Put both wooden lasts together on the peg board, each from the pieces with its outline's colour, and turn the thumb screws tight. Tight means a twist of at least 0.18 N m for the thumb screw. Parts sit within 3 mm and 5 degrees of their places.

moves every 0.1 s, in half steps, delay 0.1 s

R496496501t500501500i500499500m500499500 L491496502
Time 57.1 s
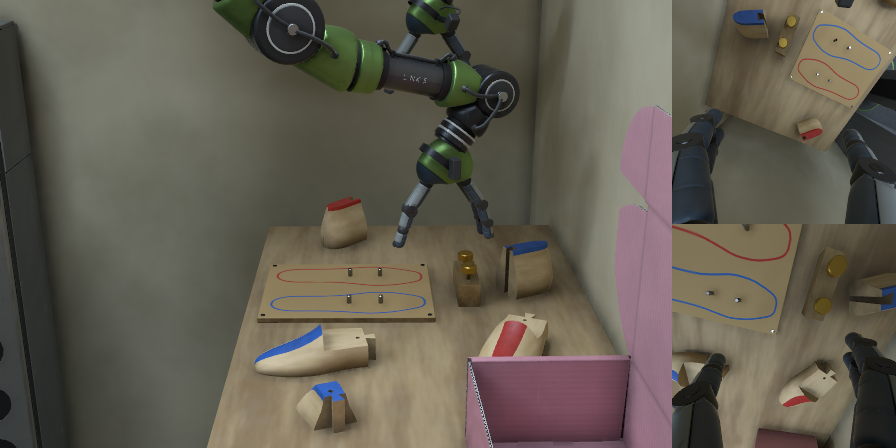C519 R542625604500600500596500529126t500425646i512574647m488574647e480538585 L543576663499600500404499471126t500575645i512426647m488426647e478488670

R501500502502500496500t500509500i500491500m500491500
R508502504503500488500t500512500i500488500m500488500
R511506505506500481500t500511500i500489500m500489500
R511508505507500475500t500504500i500501500m500501500
R498510501509500471500t500508501i500495501m500495501
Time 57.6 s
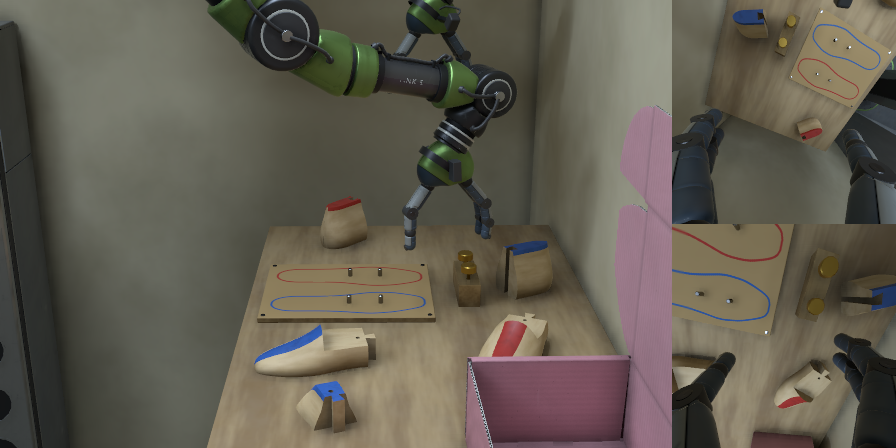C519 R544626604507600502596493528107t500437646i512561647m488561647e478540584 L543576663499600500404499471126t500575645i512426647m488426647e478488670

R488510497509500468500t500503499i500497499m500497499
R470506492510500466500t500503499i500497499m500497499
R455502489510500463500i500498499m500498499
R447500482509508471500t500509501i500494501m500494501
R448500476504520485500t500499500i500498500m500498500
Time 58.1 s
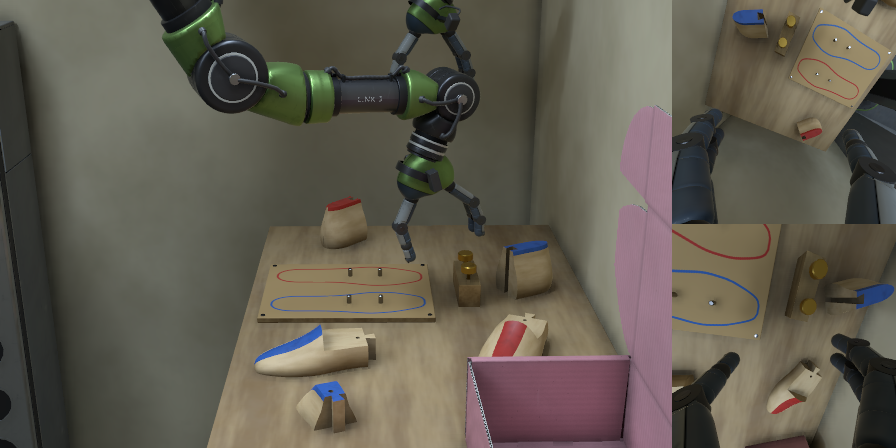C519 R539627603531595509591468526097t500443646i512558647m488558647e456556578 L543576663499600500404499471126t500575645i512426647m488426647e478488670

R442502465502546499500t500498500 L493498500
R427508447500574507500
R408512431503598515500
R391514419507612520500i500501500m500501500
R385512414511620525500
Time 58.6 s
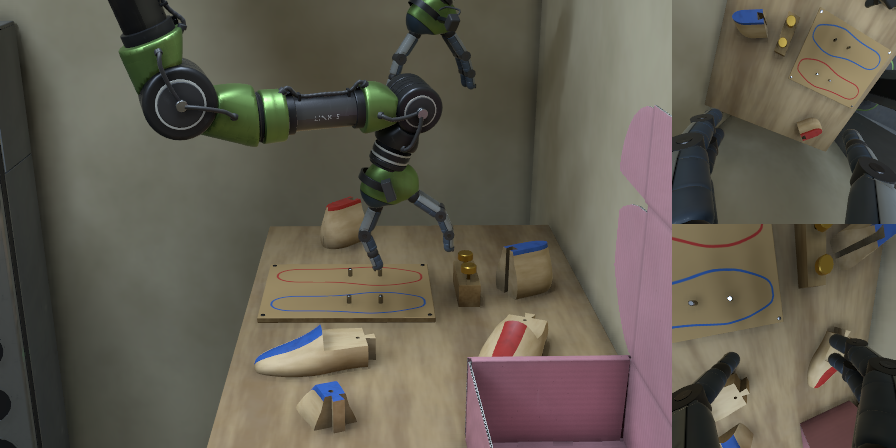C519 R527629593530595497594470485098t500442646i512557647m488557647e444561573 L543576663499600500404499471126t500575645i512426647m488426647e478489670

R382512410513622528500
R385512411516622528500
R386514412519620523500
R395516421520612517500
R405520431518598511500
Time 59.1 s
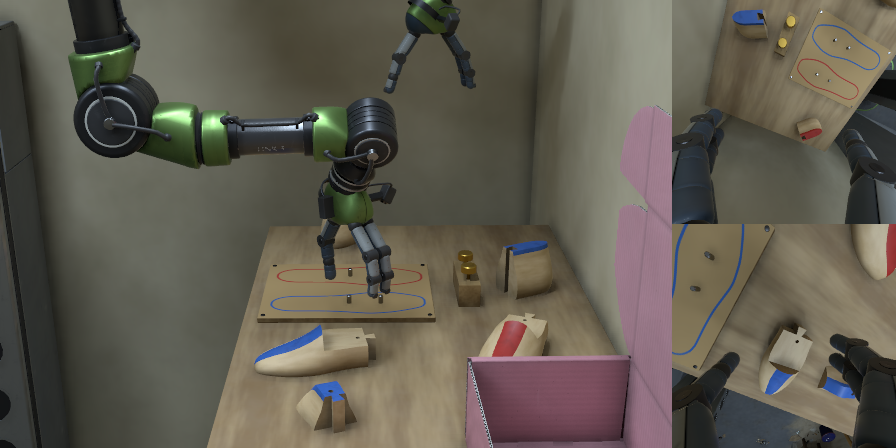C519 R503632575506600492553490416099t500441646i512557647m488557647e425565566 L543576663499600500404499472126t500575645i512426647m488426647e478489670

R428518449515576507500
R451518467510552503500
R473512483504530502500
hold
hold
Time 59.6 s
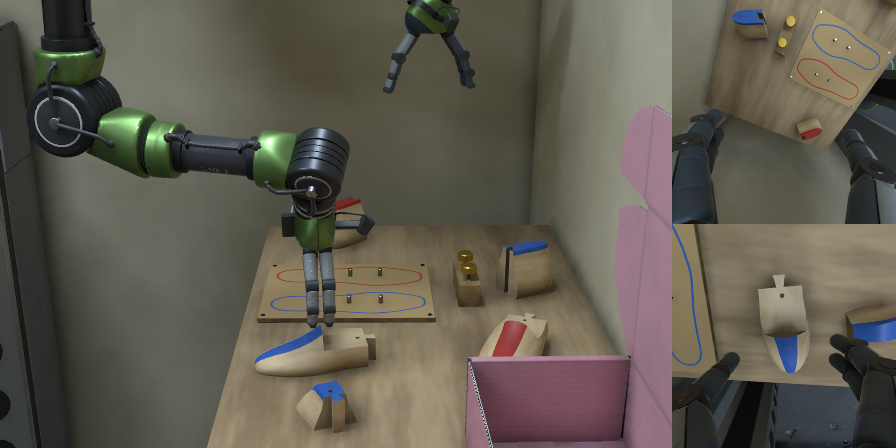C519 R491635566499600500511500401099t500441646i512557647m488557647e410565568 L542576663499600500404499471126t500575645i512426647m488426647e478489670

hold
hold
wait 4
R497498502
hold
hold
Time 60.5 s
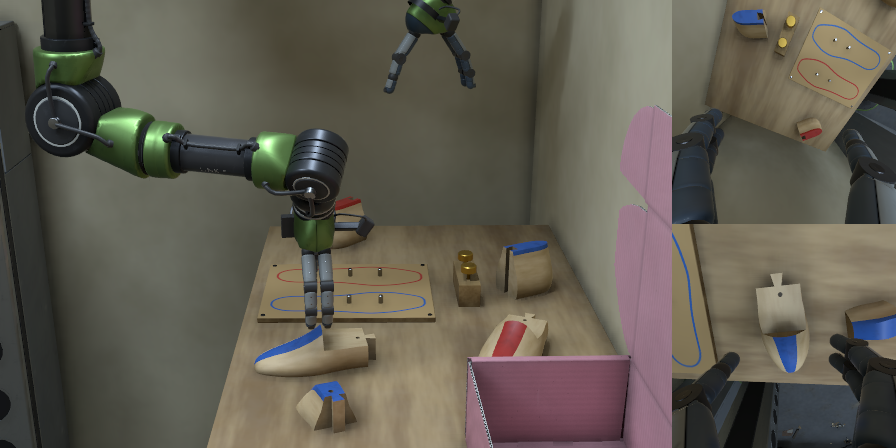C519 R491636566499600499510499401099t500441646i512557647m488557647e410565568 L543576663499600500404499471126t500575645i512426647m488426647e478489670

hold
R497504500
R500514500500500497500
R502534499
R504554499
R504570499
R503576500
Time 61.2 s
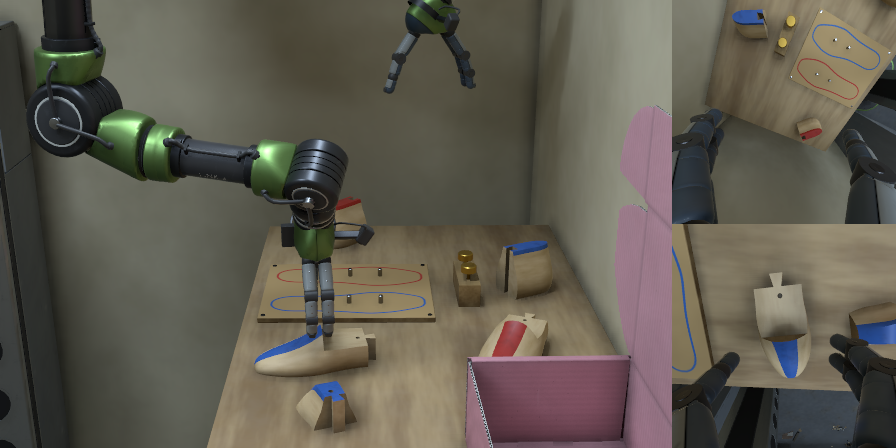C519 R492640566500600500510500401099t500441646i512557647m488557647e411565568 L543576663499600500404499471126t500575645i512426647m488426647e478489670

R500572500
R497560500
R497542500
R497526500
R498512501
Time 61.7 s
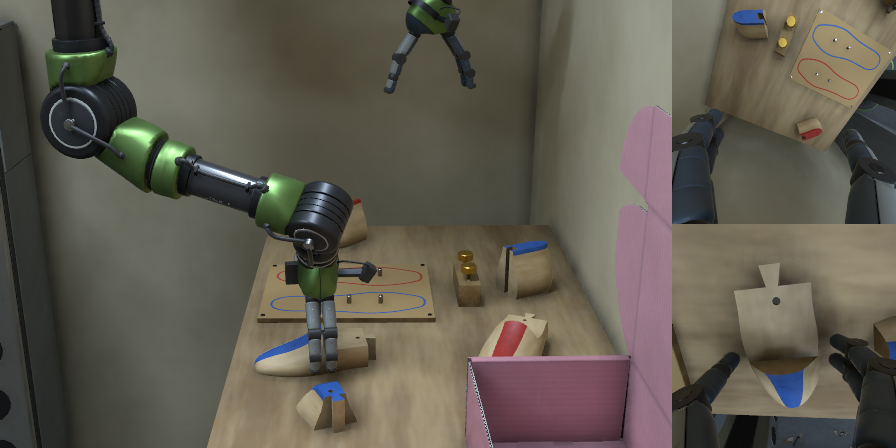C519 R492654565500600500510500401099t500441646i512557647m488557647e415565567 L543576663499600500404499471126t500575645i512426647m488426647e478489670

hold
hold
hold
Rt500505500i500495500m500495500
R498500501
hold
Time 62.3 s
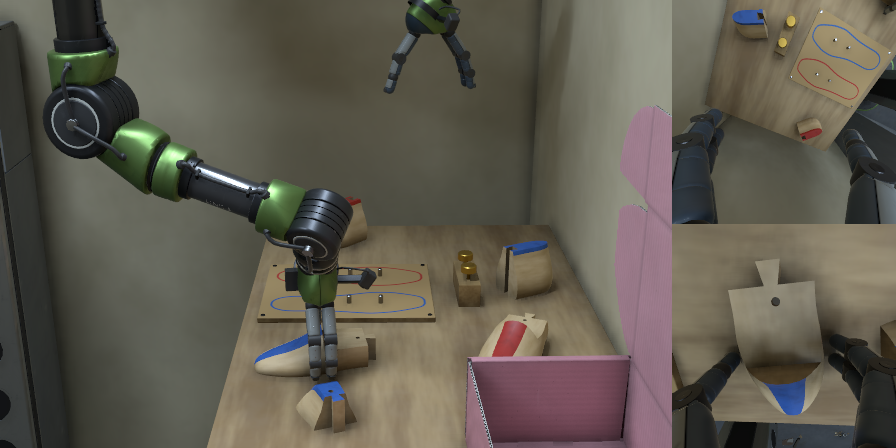C519 R492656565500600500510500401092t500445646i512554647m488554647e416565567 L543576663499600500404499471126t500575645i512426647m488426647e478489670

R498500501500498500500t500505500i500495500m500495500
Rt500505500i500495500m500495500
Rt500505500i500495500m500495500
Rt500505500i500495500m500499500
Rt500505500i500495500
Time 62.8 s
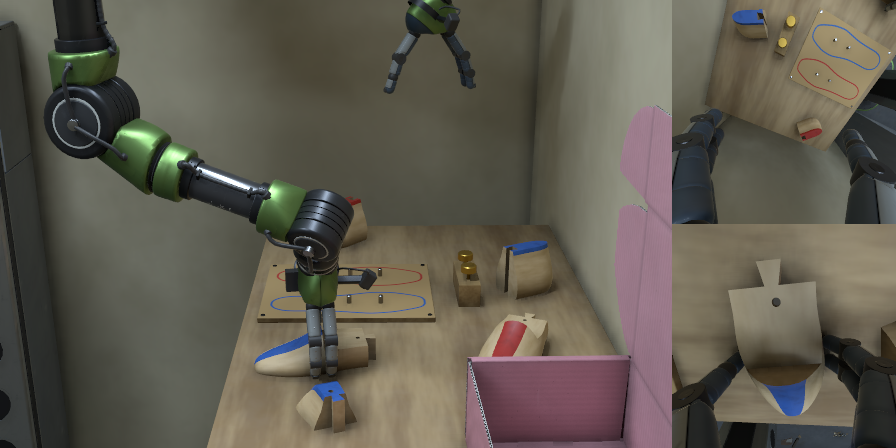C519 R492656565500600500511500401082t500450646i512548647m488550647e416565566 L543576663499600500404499471126t500575645i512426647m488426647e478489670

Rt500499500i500495500
Rt500501500i500499500
Rt500511500i500492500m500491500
Rt500523498i500485499m500483500
Rt500529495i500478497m500477498
hold
R498492501t500528495i500477497m500476498
R498482501
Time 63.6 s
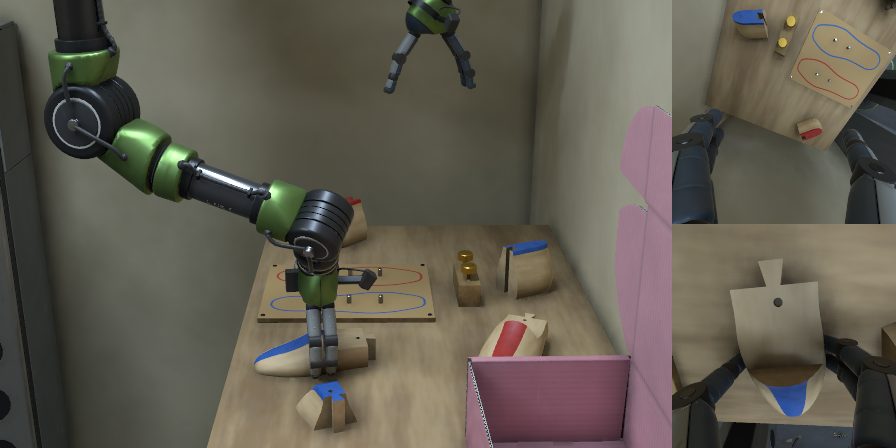C519 R492656566500600500511500401076t500454645i512545647m488549647e417565566 L543576663499600500404499471126t500575645i512426647m488426647e478489670

R499464506500498500500
R503438515500490500500
R509424533500472500500
R519424556500446500500
R526438575500418500500
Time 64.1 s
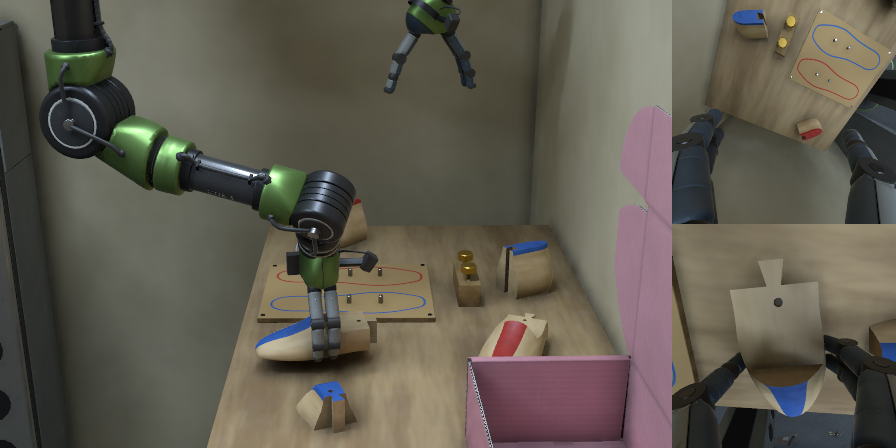C519 R493648567500600500516500401076t500454645i512545647m488549647e415565567 L543576663499600500404499471126t500575645i512426647m488426647e478489670

R533456590500396500500
R537474597499386496500
R537486602499384488500
R537494602497384480500
R536498603498382474500
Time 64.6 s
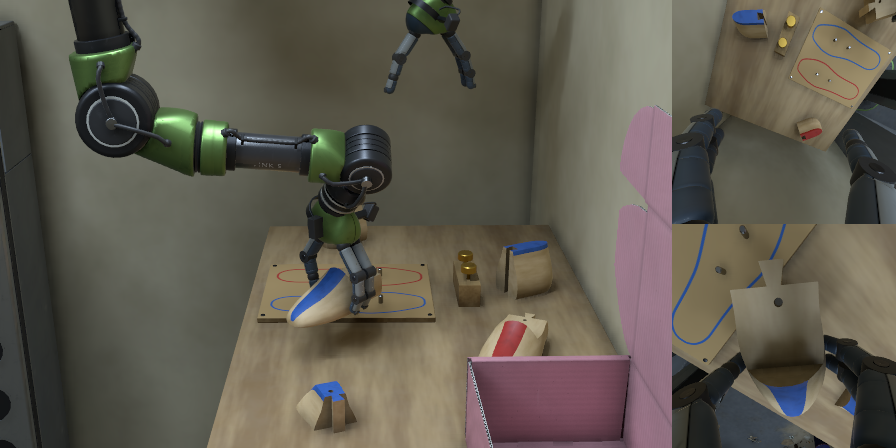C519 R501640587505600500580496440076t500454645i512545647m488549647e429565568 L543576663499600500404499471126t500575645i512426647m488426647e478489670

R533496600497378472500
R530490595495374474500
R528486582492368479500
R522492563488364487500
R518506544481366504500
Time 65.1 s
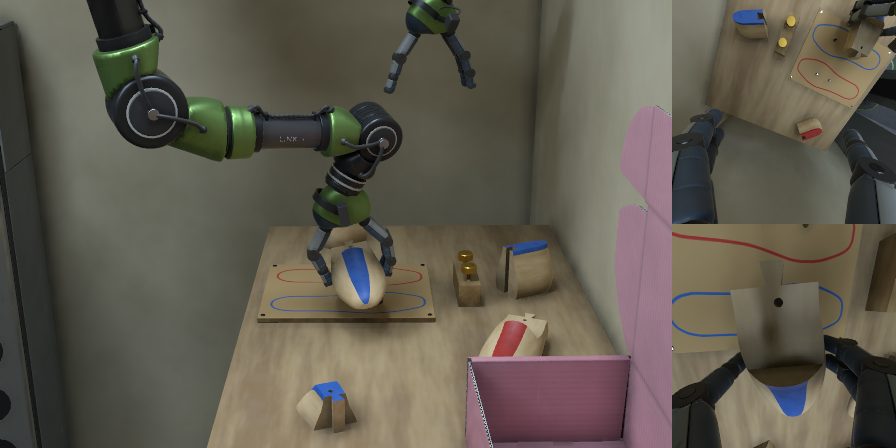C519 R507640604520598507597480515076t500454645i512545647m488549647e434564573 L543576663499600500404499472126t500575645i512426647m488426647e478489670

R512522531473372527500
R510528520469378532500
R506522515475380523500
R501516512487392512500
R500514510495410504500
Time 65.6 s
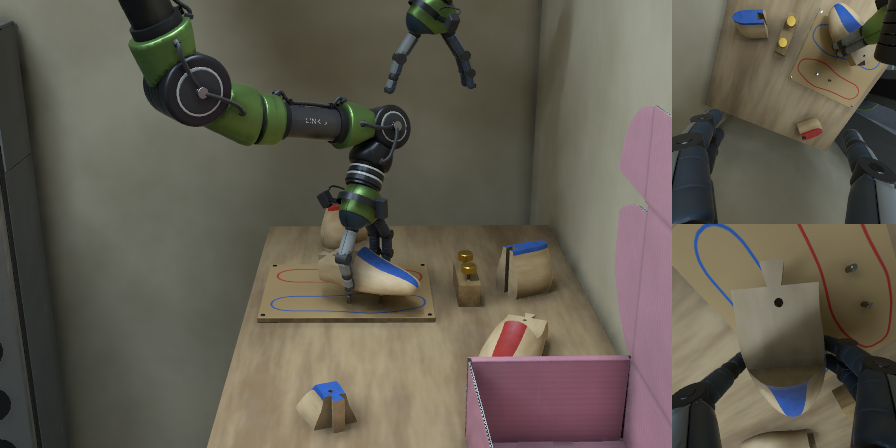C519 R510644611502600502547497588076t500455645i512545647m488549647e447559584 L543576663499600500404499472126t500575645i512426647m488426647e478489670

R498516507498436501500
R499516506
R500512503499484498500
hold
R500500503
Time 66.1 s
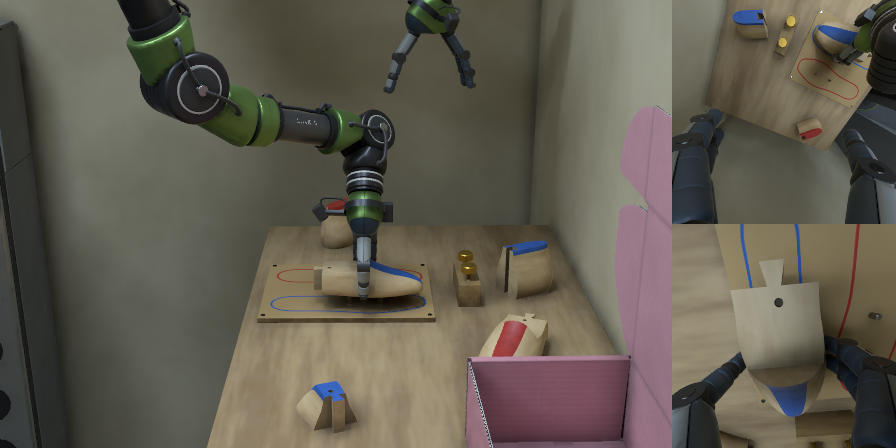C519 R510647612499600500506500600076t500455645i512545647m488549647e446559585 L543576663499600500404499472126t500575645i512426647m488426647e478489670

hold
hold
hold
R495502496502500499500
R495508496
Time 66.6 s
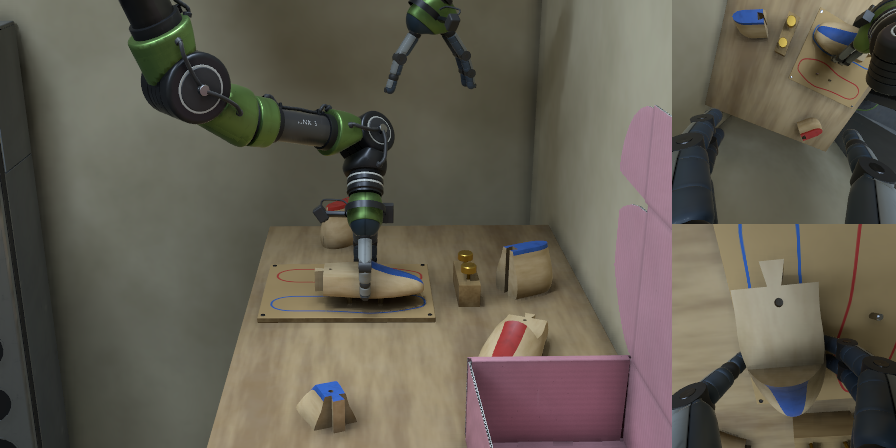C519 R511648612500600500505500600076t500455645i512545647m488549647e445559585 L543576663499600500404499471126t500575645i512426647m488426647e478489670

R496508495502498499500
hold
hold
hold
hold
hold
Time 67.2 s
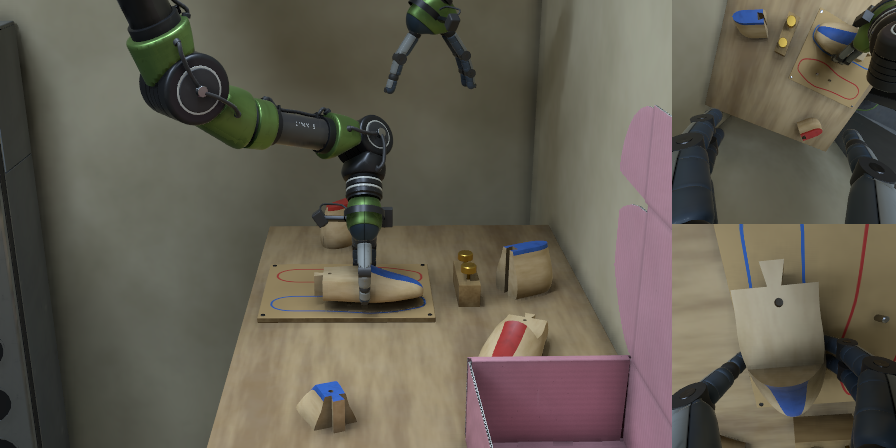C519 R510649611500600501504499600076t500455645i512545647m488549647e445559585 L543576663499600500404499471126t500575645i512426647m488426647e478489670

R497498500
R497500500
R497502500
R497502500
R497504500
R497506500
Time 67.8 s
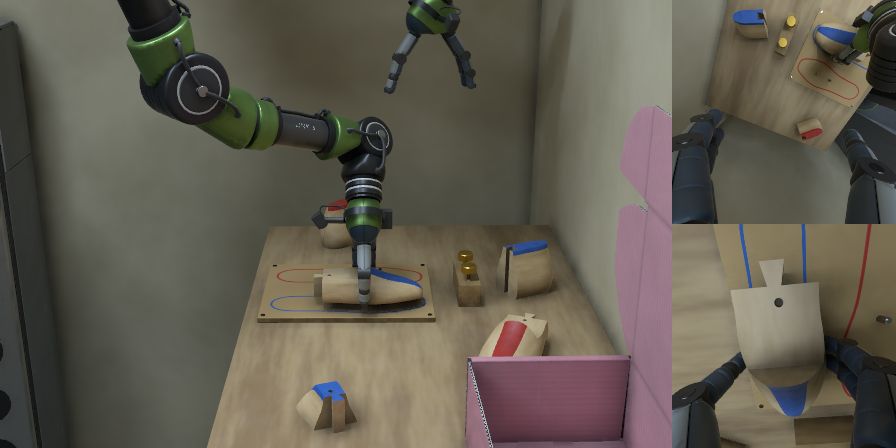C519 R510650611500600501504499600076t500455645i512545647m488549647e445559585 L543576663499600500404499471126t500575645i512426647m488426647e478489670

R497508500
R497512500
R497512500
R497512500
R497510500
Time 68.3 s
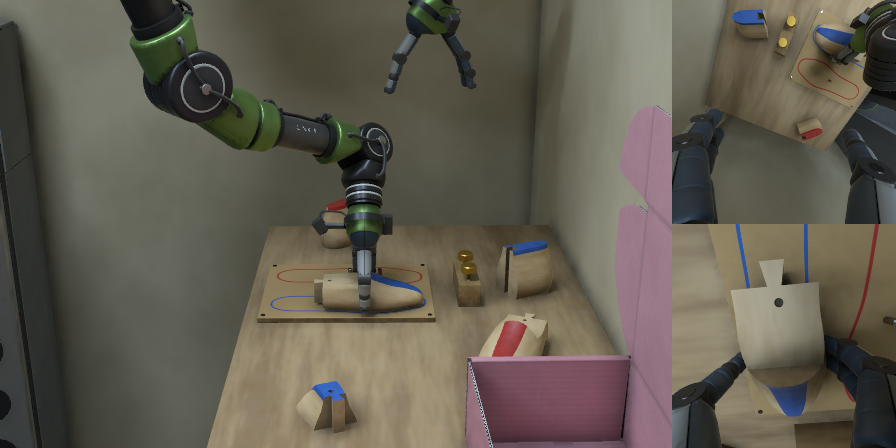C519 R510653611500600501504499600076t500455645i512545647m488549647e446559586 L543576663499600500404499471126t500575645i512426647m488426647e478489670

R497506500
hold
R497502500
hold
hold
R497496500
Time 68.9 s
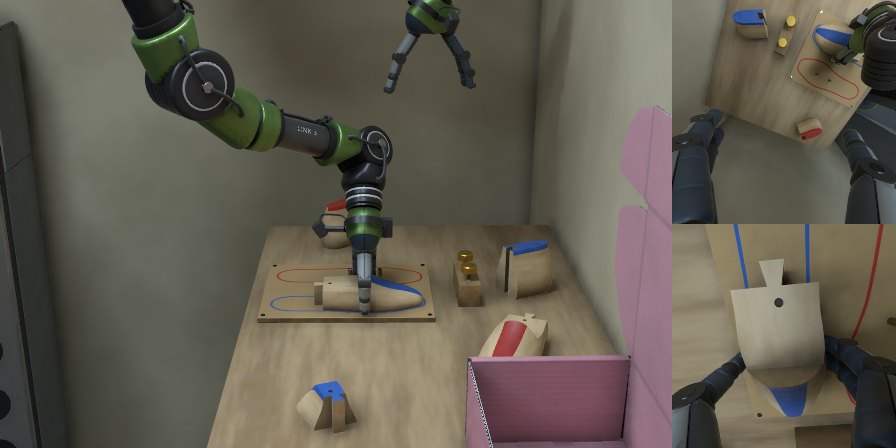C519 R510654611500600501504499600076t500455645i512545647m488549647e447558586 L543576663499600500404499471126t500575645i512426647m488426647e478489670

hold
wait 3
R498500501t500520498i500484499m500483500
Rt500506500i500495500m500495500
Rt500499500i500501500m500501500
Rt500498500i500502500m500502500
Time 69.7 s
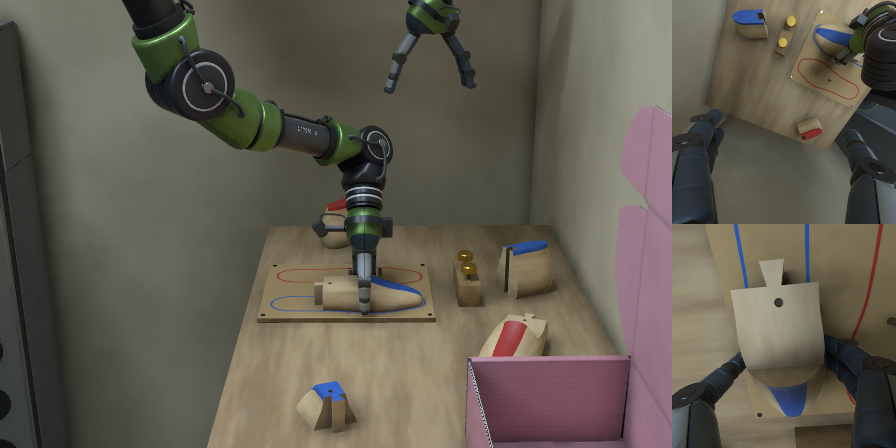C519 R510654611500600501504499600077t500454645i512546647m488550647e447558586 L543576663499600500404499471126t500575645i512426647m488426647e478489670

Rt500497500i500503500m500503500
R499498498t500496500i500504500m500504500
R499490498t500492500i500506500m500506500
R499478498t500494500m500502500
R498454497t500497500i500503500m500499500
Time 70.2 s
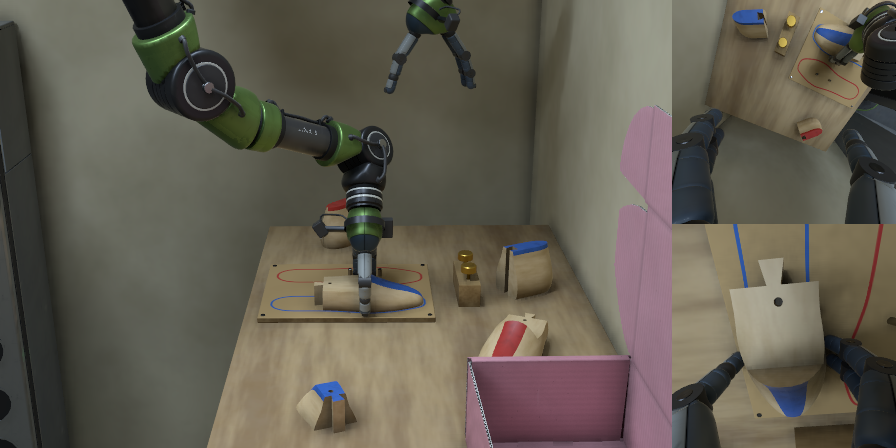C519 R511653611500600501504499600090t500447645i512552647m488556647e447558586 L543576663499600500404499471126t500575645i512426647m488426647e478489670

R502430493500498500500
R516412481500490500500
R533406464500480500500
R557422439500464500500
R576442417500450500500
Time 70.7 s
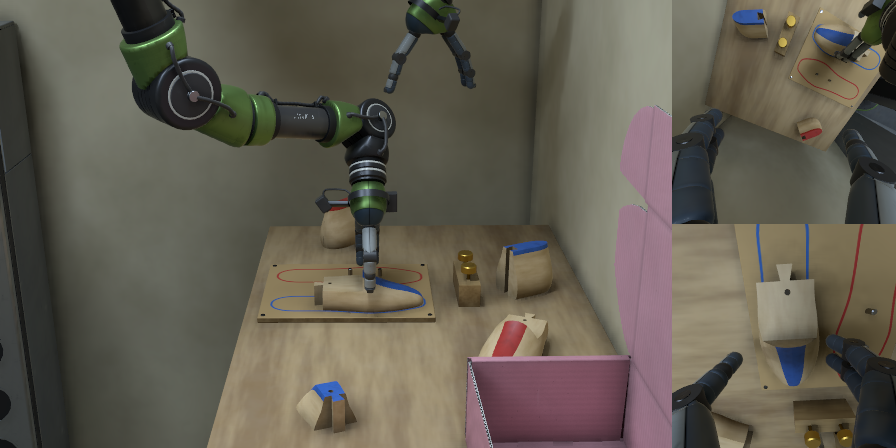C519 R513640609500600501499499600092t500445645i512553647m488554647e442561582 L543576663499600500404499471126t500575645i512426647m488426647e478489670

R589464402499438498500
R595480396499432498500
R598490393498430497500
R600496392498428497500
R600498392498428497500
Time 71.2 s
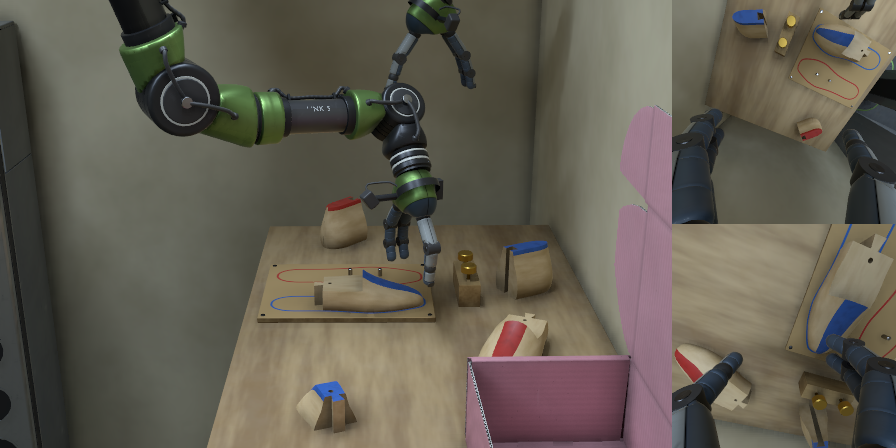C519 R531633590499600502459498591092t500445645i512553647m488554647e444561576 L543576663499600500404499471126t500575645i512426647m488426647e478489670

R595500393498430497500
R588504401498434497500
R578506413499442496500
R559508435500456497500
R538508457500470497500
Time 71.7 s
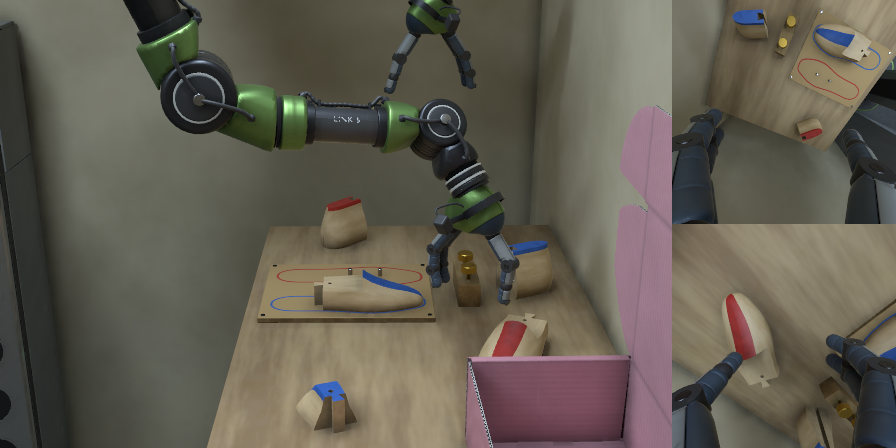C519 R550634569499600500422499562092t500445645i512553647m488554647e453558570 L543576663499600500404499471126t500575645i512426647m488426647e478489670

R519504479
hold
hold
R498498501
hold
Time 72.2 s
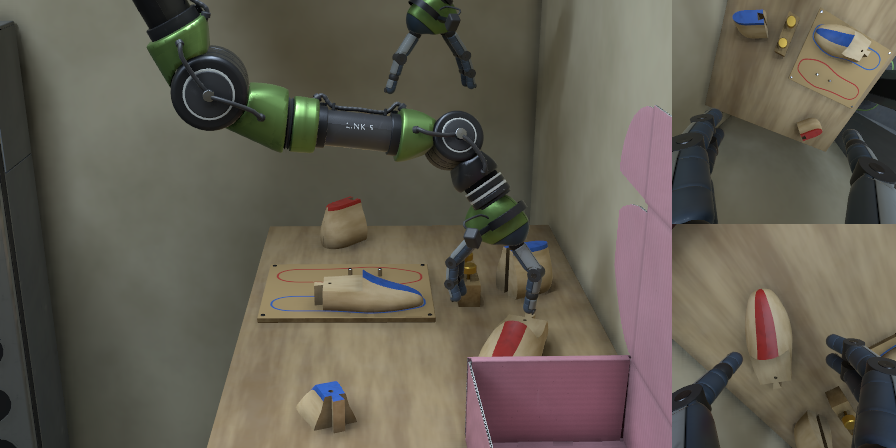C519 R556635563500600501414499551092t500445645i512553647m488554647e456557568 L543576663499600500404499471126t500575645i512426647m488426647e478489670

hold
B500496503
B501485512
B503473523
B504467528
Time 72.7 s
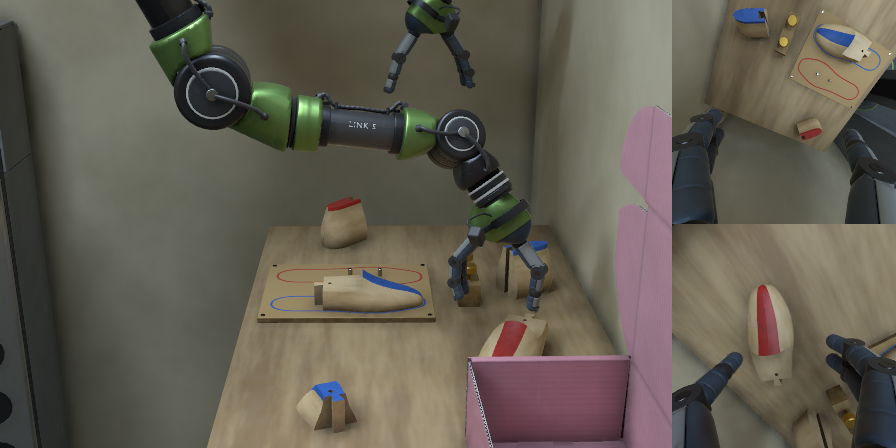C519 R558634565500600500413500549092t500445645i512553647m488554647e458557567 L542576664499600500405499469126t500575645i512426647m488426647e478489669

B503472523
B502484512
hold
hold
hold
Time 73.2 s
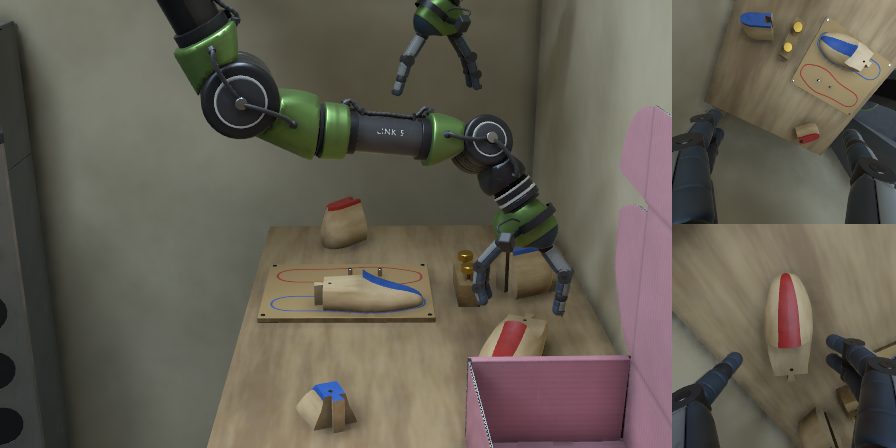C519 R565635564499600501411499545092t500445645i512553647m488554647e465557562 L545576662499600500407499464126t500575645i512426647m488426647e479489665

hold
hold
hold
hold
hold
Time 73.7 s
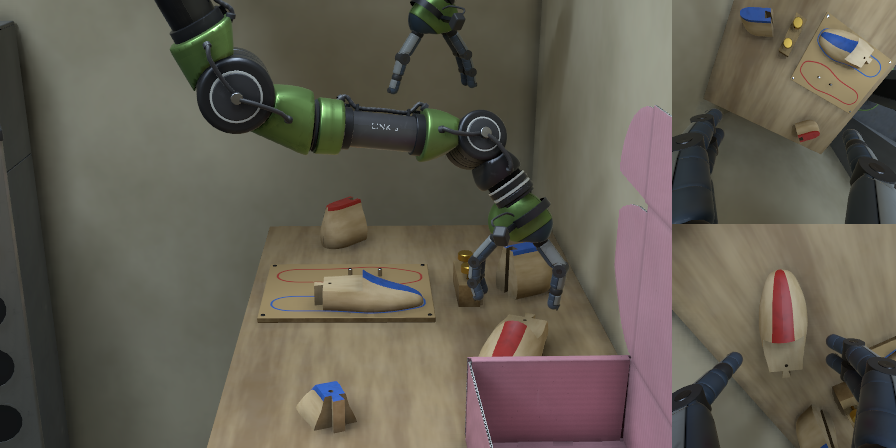C519 R565635565500600501411499545092t500445645i512553647m488554647e465557562 L544576663499600500407499464126t500575645i512426647m488426647e479489665

hold
hold
hold
hold
R497506500t500498500i500502500m500502500
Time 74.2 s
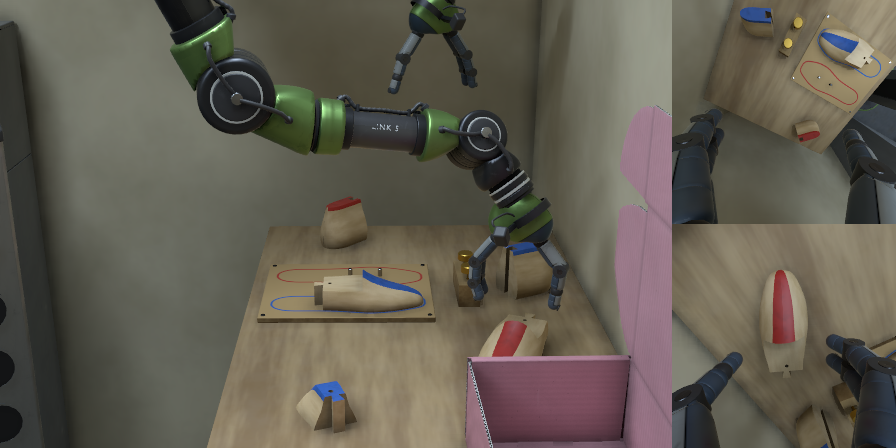C519 R564635565500600500411500545092t500445645i512553647m488554647e465557562 L544576663499600500407499464126t500575645i512426647m488426647e479489665

R498516501t500496500i500504500m500504500
R497534502m500503500
R495552504m500502500
R495570506
R495578506
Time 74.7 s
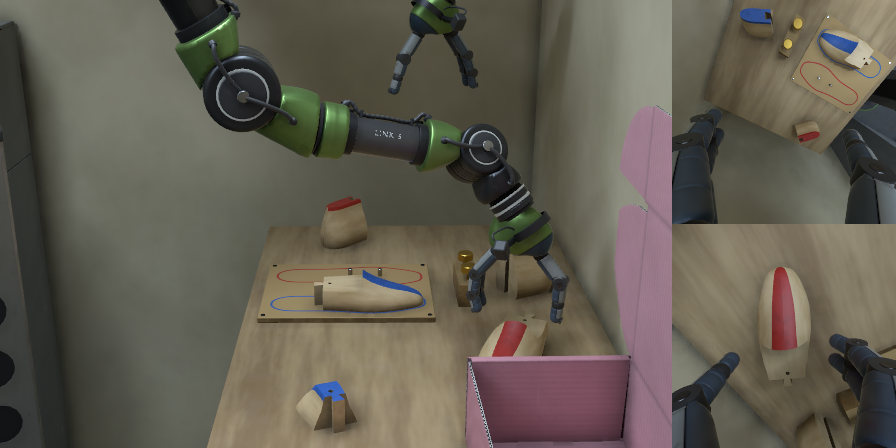C519 R565641565500600501411499545098t500441645i512557647m488557647e467556562 L544576663499600500407499464126t500575645i512426647m488426647e479489665

R496572505
R494560502
R496542501
R496524501
R496510501
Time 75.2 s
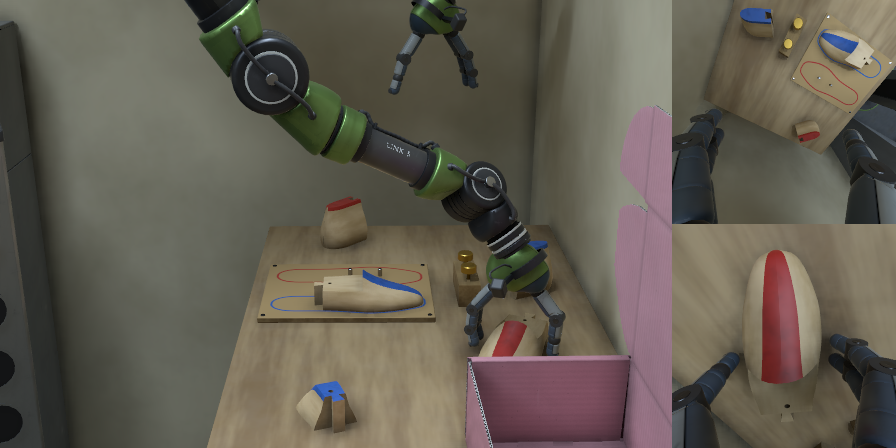C519 R565655566500600501411499545099t500441645i512557647m488557647e477550564 L544576663499600500407499464126t500575645i512426647m488426647e479489665

hold
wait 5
R497494500
hold
R496494501
hold
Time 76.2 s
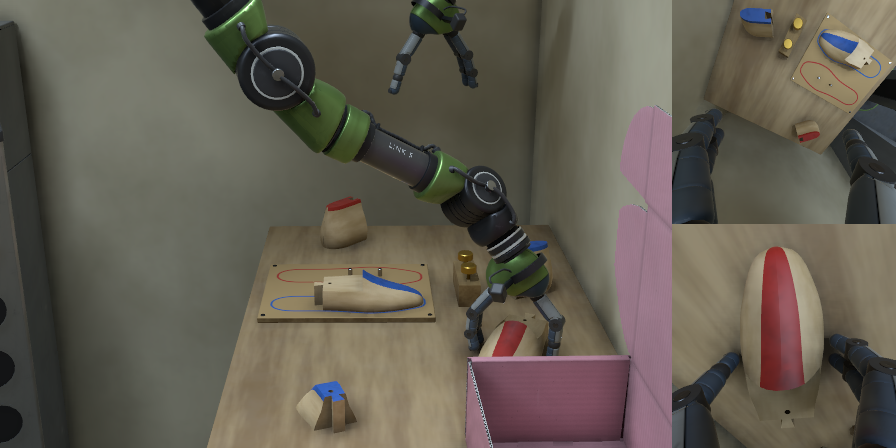C519 R564656566500600501411499545099t500441645i512557647m488557647e478549564 L544576663499600500407499464126t500575645i512426647m488426647e479489665

hold
hold
R496496498t500506500i500495500m500495500
R496496498499498498500
Rt500506500m500495500
R496496498t500506500i500495500m500495500
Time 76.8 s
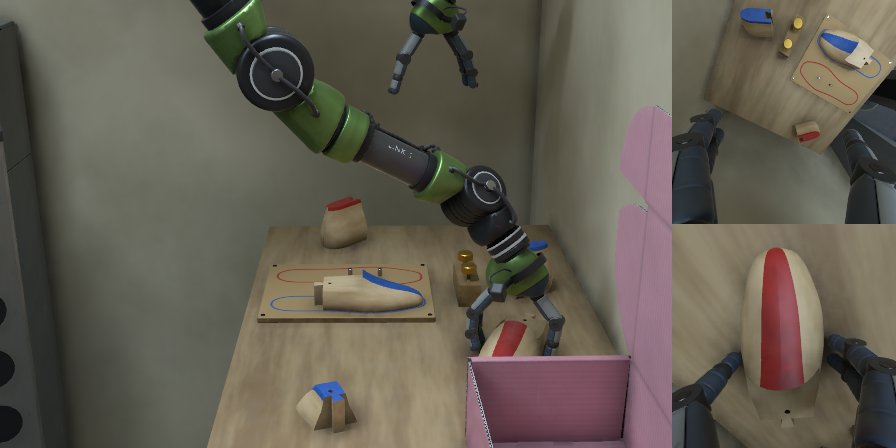C519 R564656565500600501410500545091t500445645i512554647m488554647e478550564 L544576663499600500407499464126t500575645i512426647m488426647e479489665

Rt500506500i500495500m500495500
Rt500506500i500495500m500495500
Rt500501500i500495500m500495500
Ri500501500m500495500
Rm500495500
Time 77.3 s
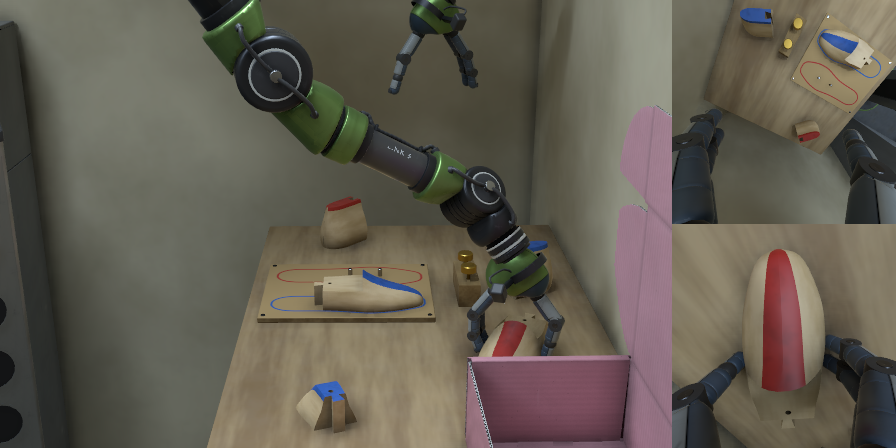C519 R564656565500600500410500544081t500450645i512550647m488546647e477550564 L544576663499600500407499464126t500575645i512426647m488426647e479489665

R496496501t500501500i500499500m500499500
Rt500512500i500491500m500493500
Rt500523498i500483499m500485499
Rt500530495i500478498m500478497
Ri500478498
R496490501t500529495i500476498m500476497
R496482501i500475498
R496460501
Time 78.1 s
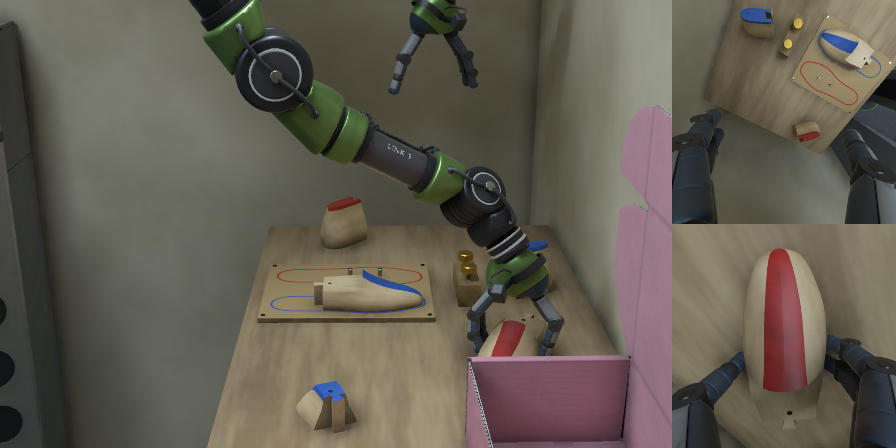C519 R564656565500600500410500544076t500454645i512549646m488545647e477550564 L544576663499600500407499464126t500575645i512426647m488426647e479489665

R497432502
R495408506500508500500
R491398512500520500500
R487408517500542500500
R484432519500568500500
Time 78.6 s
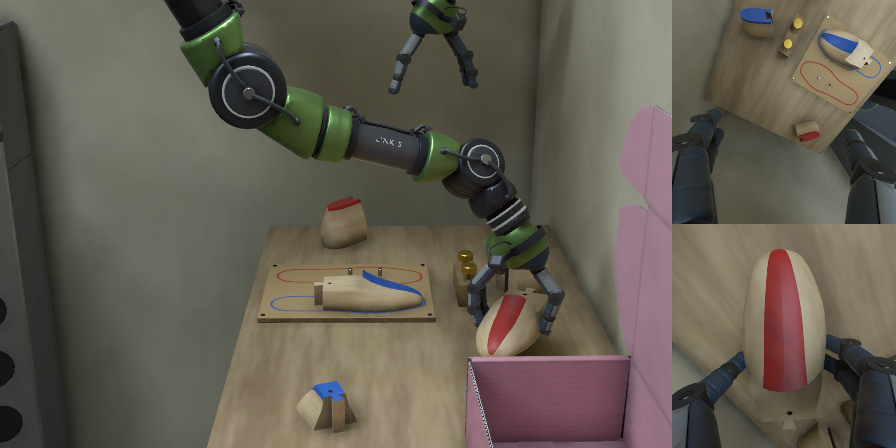C519 R564643566500600500412500548076t500454645i512549646m488545647e468556563 L544576663499600500407499464126t500575645i512426647m488426647e479489665

R484458519500592503500
R487474519498608501500
R487482517498618501500
R487486517497620500500
R486486515497622500500
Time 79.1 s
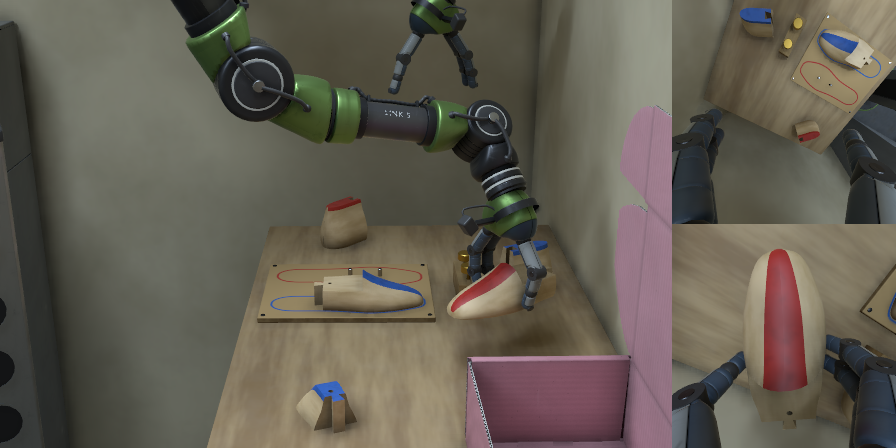C519 R561635570500600501455499589076t500454645i512549646m488545647e472553567 L544576663499600500407499464126t500575645i512426647m488426647e479489665

R486488518498622501500
R486488518498622501500
R485488516498620501500
R483488515500620500500
R481488514503620498500
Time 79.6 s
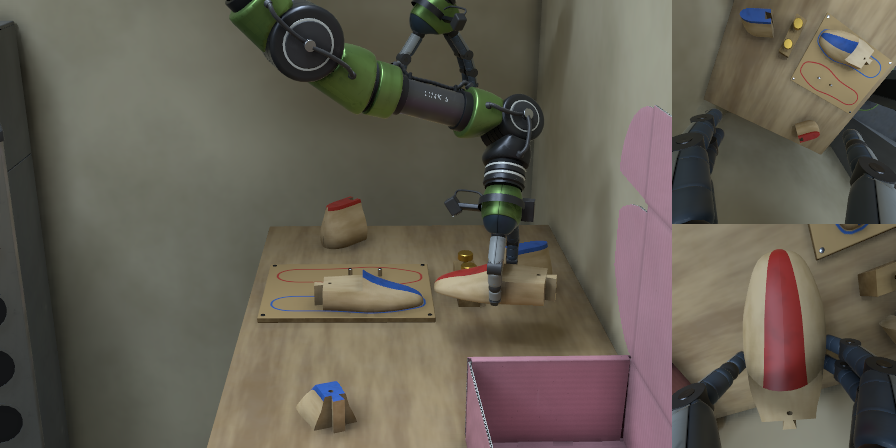C519 R559634574501600501546499589076t500454645i512549646m488545647e493536572 L544576663499600500407499464126t500575645i512426647m488426647e479489665

R479488515504620495500
R476488515505620496500
R476488515504622499500
R479490515502622503500
R480490517503622508500
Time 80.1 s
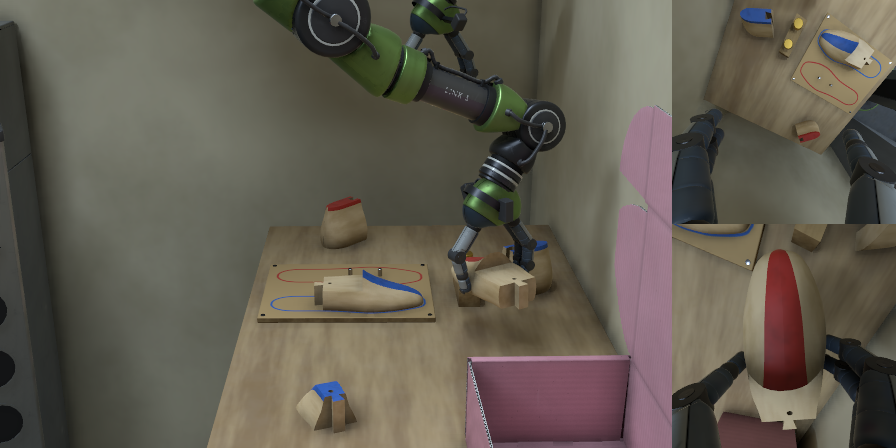C519 R557633578505600501595495532076t500454645i512549646m488545647e496534569 L544576663499600500407499464126t500575645i512426647m488426647e479489665

R483490517502620509500
R478492524503616508500
R470494534502610503500
R455494553501598502500
R436496579503584500500
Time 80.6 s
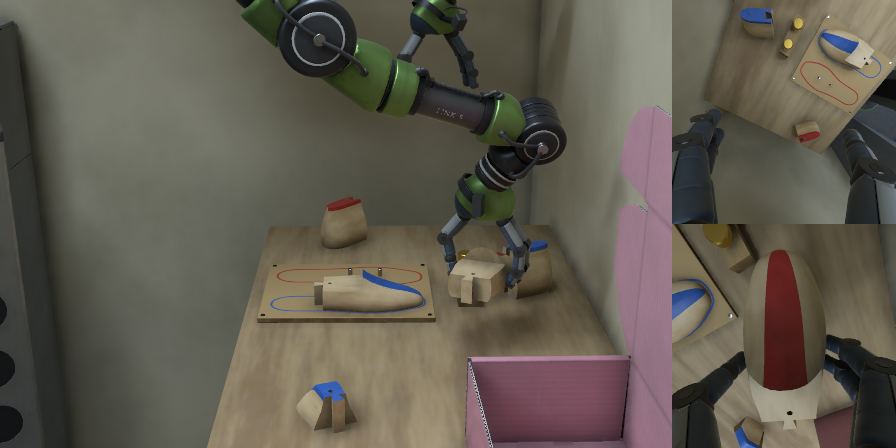C519 R553632583500600499583499445076t500454645i512549646m488545647e485544564 L544576663499600500407499464126t500575645i512426647m488426647e479489665

R424496603502572499500
R415498617502562499500
R411496625502556499500
R409496626503554500500
R409496626503554500500
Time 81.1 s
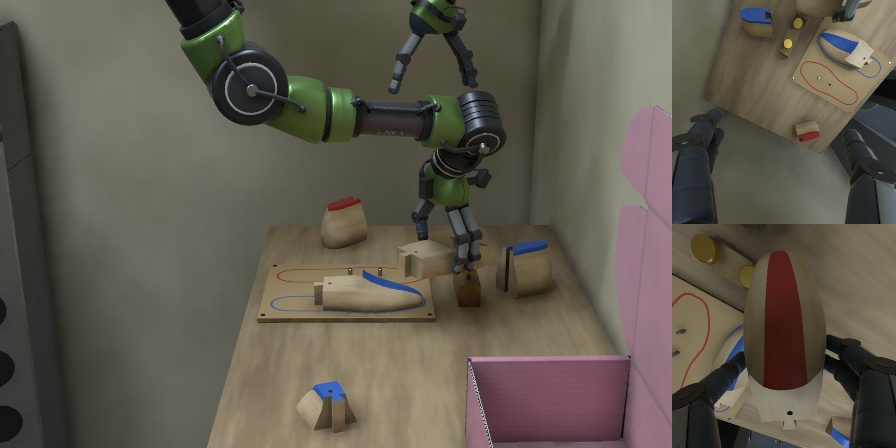C519 R538632605500600499548499412076t500454645i512549646m488545647e462558567 L544576663499600500407499464126t500575645i512426647m488426647e479489665

R409498626500554500500
R409502626500552500500
R409512623502552499500
R417528613502548499500
R430548594502540499500
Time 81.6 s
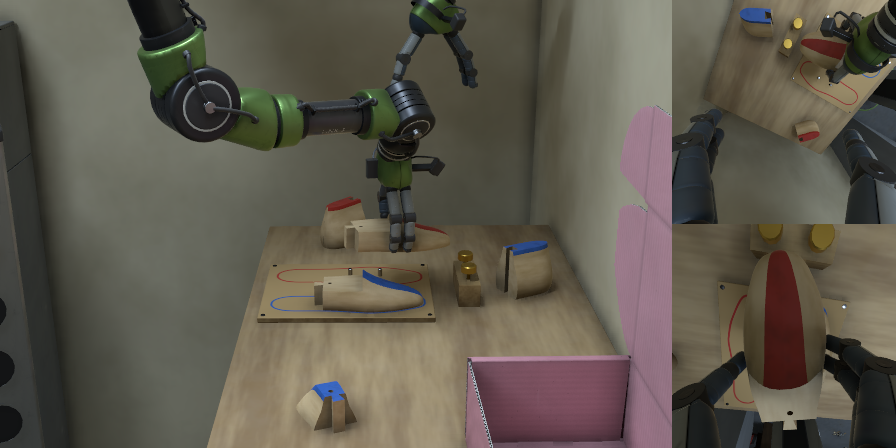C519 R522633628500600499516499401076t500454645i512549646m488545647e450562569 L544576663499600500407499464126t500575645i512426647m488426647e479489665

R451560568502528499500
R471566538502516499500
R486556518502508499500
R494538505
R497520500
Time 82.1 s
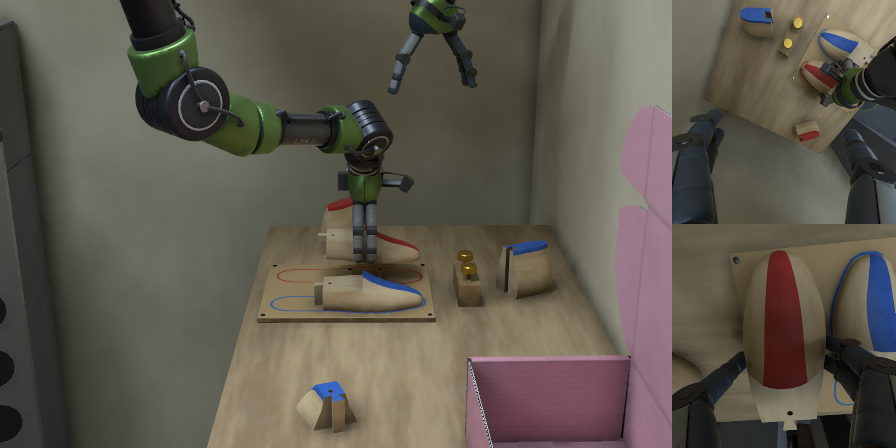C519 R513644641499600499496499400076t500454645i512549647m488545647e446562572 L544576663499600500407499464126t500575645i512426647m488426647e479489665

R497508500
hold
hold
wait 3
R499500498
hold
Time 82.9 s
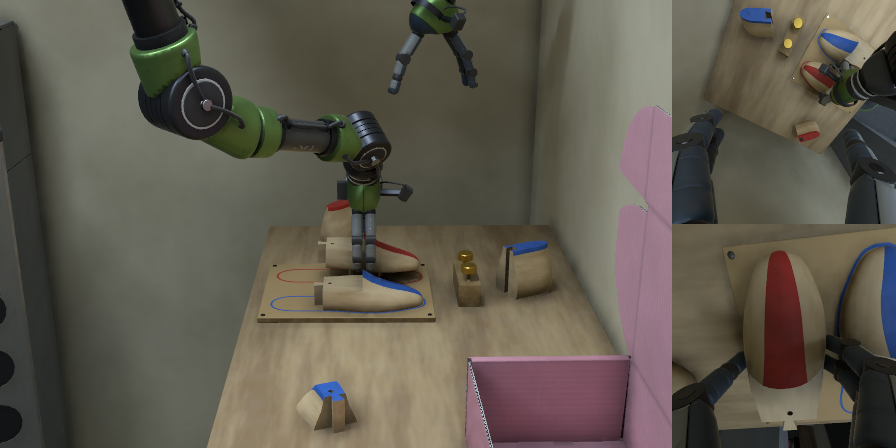C519 R512647641500600500495500400076t500454645i512549647m488545647e447562573 L544576663499600500407499464126t500575645i512426647m488426647e479489665

hold
hold
R500500500500500497500
R500504500501500494500
R500506500500502493500
R498506501
